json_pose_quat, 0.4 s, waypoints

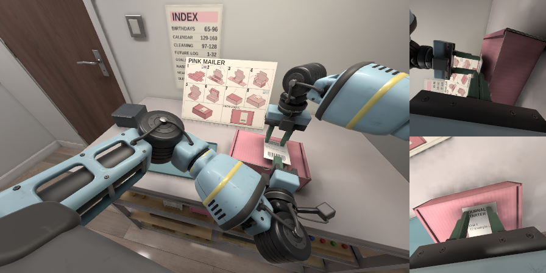R 622 -93 94, 0 -1 -100, -2 -100 1, 40. L 524 -95 96, 99 -6 -11, -11 2 -99, 0. Base. Camera 216 27 425, 70 24 -67, 33 -95 0
{"right": {"position": [0.622, -0.093, 0.094], "rotation": [0.004, 1.000, -0.009, -0.002], "gripper": 0.040}, "left": {"position": [0.524, -0.095, 0.096], "rotation": [0.459, -0.509, 0.546, -0.482], "gripper": 0.000}, "base": [0.000, 0.000, 0.000]}

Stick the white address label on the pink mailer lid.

{"right": {"position": [0.622, -0.094, 0.083], "rotation": [0.003, 1.000, -0.008, -0.002]}, "left": {"position": [0.524, -0.095, 0.097], "gripper": 0.001}}
